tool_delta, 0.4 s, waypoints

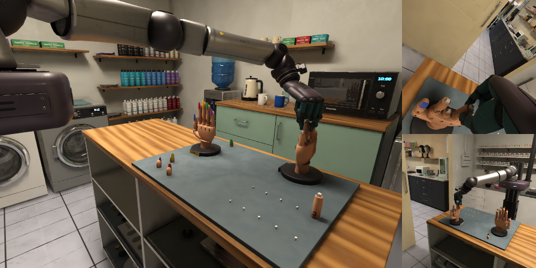R 311 156 603, 3 100 -5, 51 -6 -86, 3, tips 17 34 124, 16 60 125, 7 45 63, -10 43 56, -22 42 51. Base. Camera 333, 0 29 96, 100 0 0

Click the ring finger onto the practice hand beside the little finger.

R500500502500500500497t502517494i503483494m500500500r500500500l500500500
